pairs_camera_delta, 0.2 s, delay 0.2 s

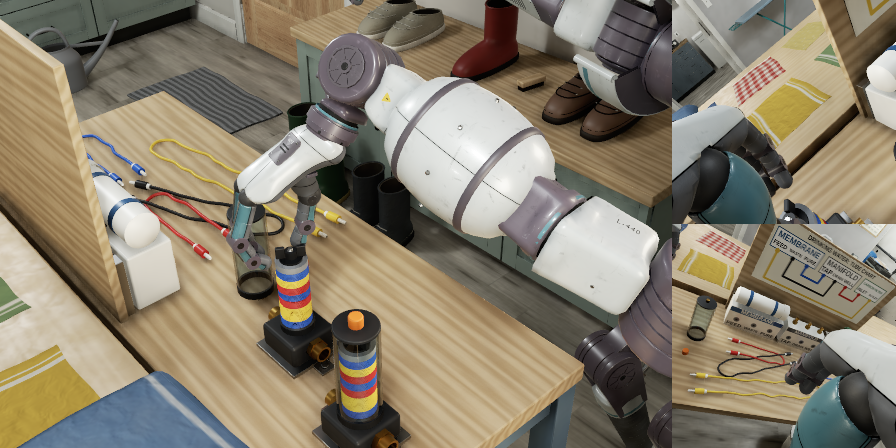R 100 -390 1405, 4 81 59, -95 21 -21, 119, tips 21 -14 152, 30 130 154, 6 130 155. L -72 26 1111, 4 81 58, 90 -29 34, 36, tips 27 -32 153, 30 -88 154, 6 -89 154. Camera 859, -5 -81 -59

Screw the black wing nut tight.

R: position x=+0 y=+0 z=-1 rotation rx=+0.1 ry=+0.0 rz=+0.0 thumb thumb_x=+0 thumb_y=+0 thumb_z=+0 index index_x=+0 index_y=+0 index_z=+0 | L: position x=+4 y=+12 z=-16 rotation rx=+0.0 ry=-1.2 rz=-1.0 grip=+7 thumb thumb_x=-7 thumb_y=+7 thumb_z=+0 index index_x=+0 index_y=+0 index_z=+0 middle middle_x=+0 middle_y=+0 middle_z=+0
